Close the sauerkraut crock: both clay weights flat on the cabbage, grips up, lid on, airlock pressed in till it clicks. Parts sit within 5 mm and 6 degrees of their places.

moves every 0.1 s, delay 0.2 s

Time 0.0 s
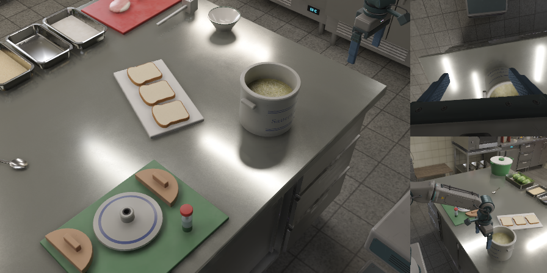C546 R614703533500600500428500431110e653623458

hold
B500500503
B500500510
B500500521
B500500532
R499500499 B500500543
B500500552
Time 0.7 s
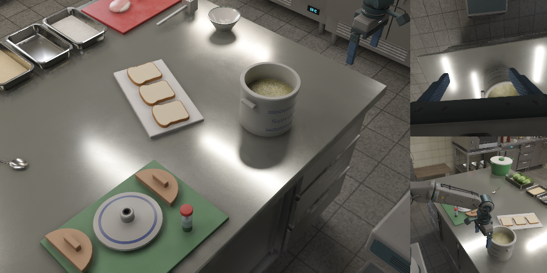C546 R611703532500600500429500429110e653623457

B500500560
B500500567
B500500574
R499500499 B500500580
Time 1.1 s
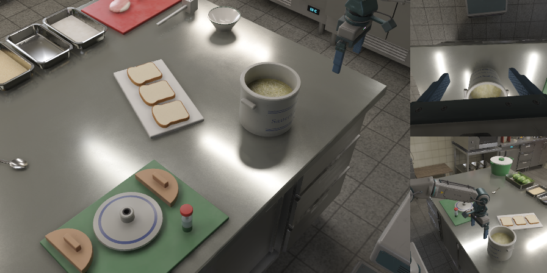C546 R598704522500600500439500421110e649623454

B500500584
B500500587
B500500589
B500500590
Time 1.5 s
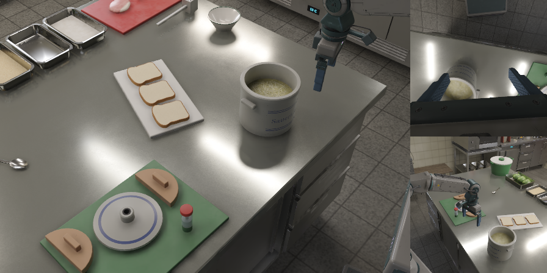C546 R579704503500600500457500409110e644623448

B500500588
B500500586
B500500581
B500500576
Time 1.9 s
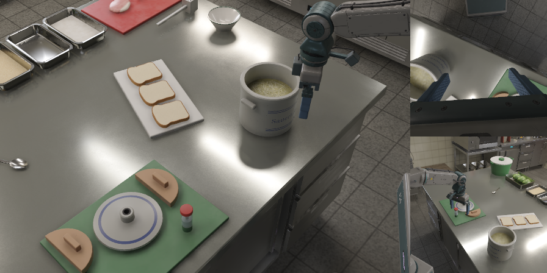C546 R564704478500600500481500402110e640623440

B500500570
R500500501 B500500562
B500500554
B500500544
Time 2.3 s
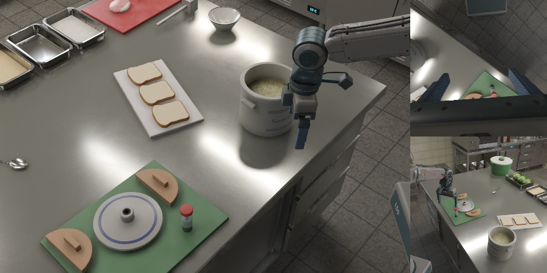C546 R556704453500600500502500400110e638623432

R500500501 B500500535
B500500524
R500500501 B500500513
R500500502 B503500506
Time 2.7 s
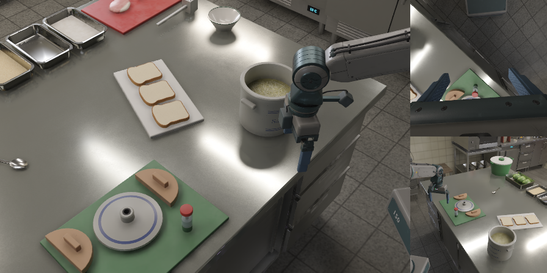C546 R553704437500600500515500401110e638623427

B512500511
B526501523
R498501498 B540501538
R498501497 B552502549
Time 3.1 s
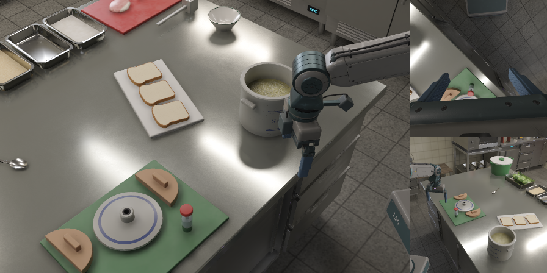C546 R552703434499600500518500402110e636623426

R499500498 B561503556
B567504563
B569504564
B567504562
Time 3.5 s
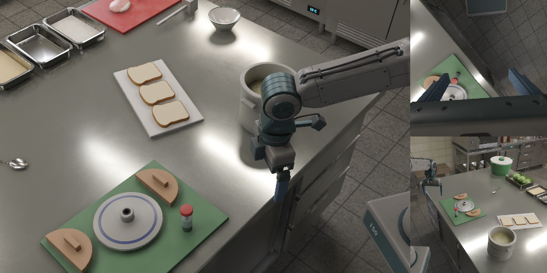C546 R534703414499600500530500405110e619623417

B562503557
B554503550
B544502540
B531501529
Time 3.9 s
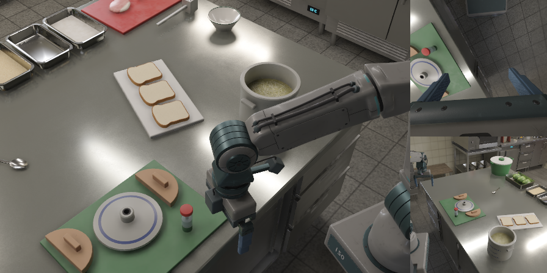C546 R512704383500600500546500411110e595623401

B517501513
R501499503
hold
hold
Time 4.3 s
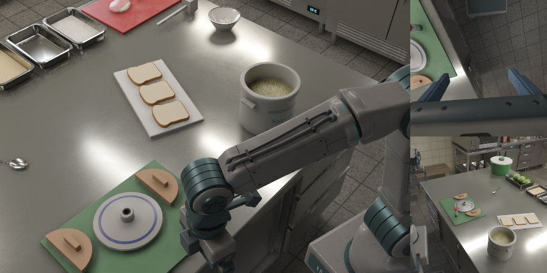C546 R503704365500600500554500416110e585623391

hold
R498501500 B500500500
R492505506
R483510512500502500500
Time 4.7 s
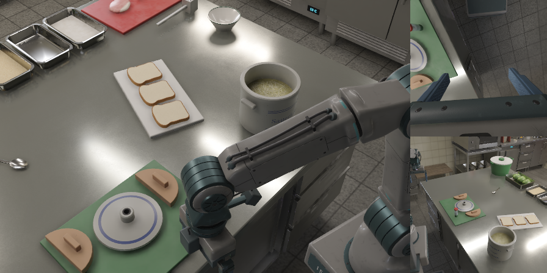C546 R503703366500600500554500416110e585623391

R470517519501507502500
R461521525503512504500
R456524528504516505500
R455525529503518505500
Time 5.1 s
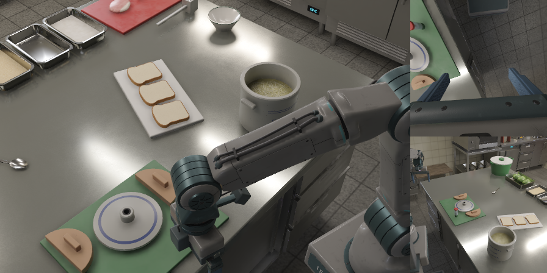C546 R497707370499600500551501414110e579624390

R454525529503519506500
R455525530503519507487
R455525529503519507500
R455525530502519507483
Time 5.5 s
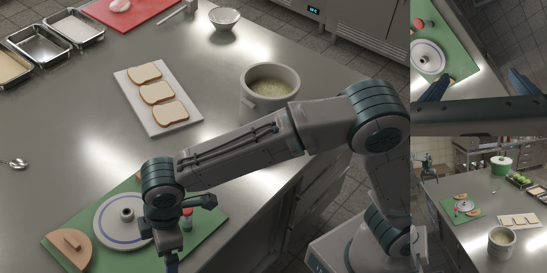C546 R479717381493600506529507405110e565630388

R454525529502519508500
R454525529502519508484
R454524529502519508500
R454524529501519509485
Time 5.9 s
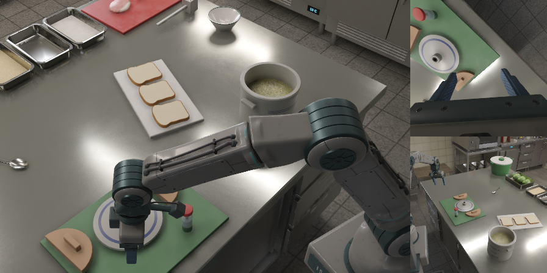C546 R461727393487598512502512401081e551638386

R454525529501519509500
R455525529500518509500
R455526529500518509500
R455527529500518510500
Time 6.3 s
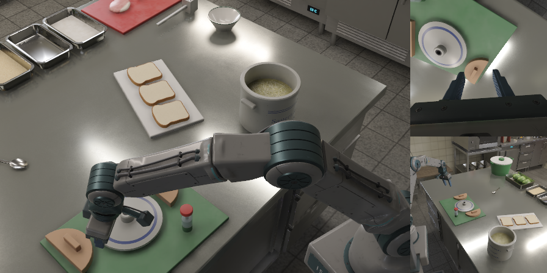C546 R443737404480596518475512404050e537651386

R457530527500518511500
R460533524499518511497
R467538521499516509500
R474540516499513508500
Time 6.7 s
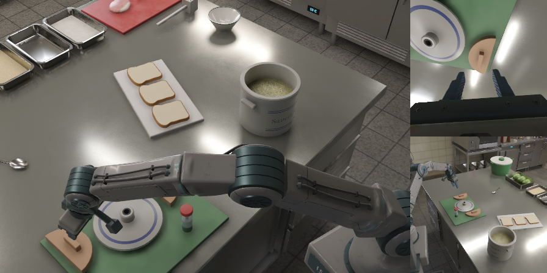C546 R425748415473594523451508413050e524668389

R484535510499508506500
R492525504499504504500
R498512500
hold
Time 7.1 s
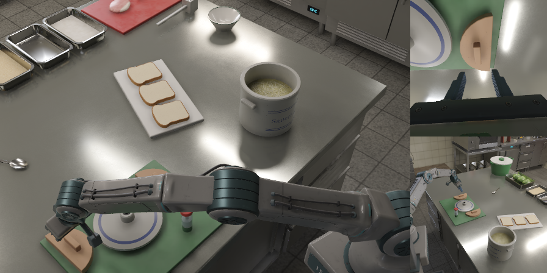C546 R414763422469591527436501424047e515685392

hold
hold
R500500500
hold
